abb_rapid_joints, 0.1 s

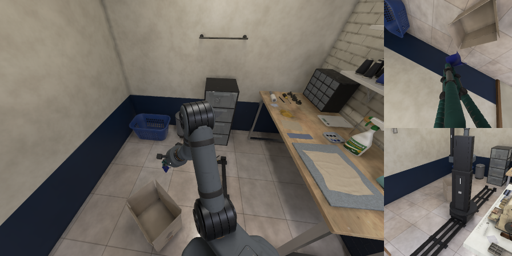R joints -39 24 33 136 118 35 -84, 542 316 898, 35 51 -79, -45 -65 -62, 3. Torso joints 752. Base. Camera 26 166 1596, 77 -2 -64, -2 -100 0
MoveAbsJ [-38.7,23.9,32.6,136.0,117.8,35.0,-83.5], vmax, fine, tool0;
g_MoveTo 3.4;
Set_torso [751.7];
Set_base [0.0,0.0,0.0];

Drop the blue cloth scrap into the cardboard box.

MoveAbsJ [-38.6,24.0,32.6,136.1,117.7,35.3,-83.8], vmax, fine, tool0;
g_MoveTo 0.0;
Set_base [22.7,-2.5,3.5];
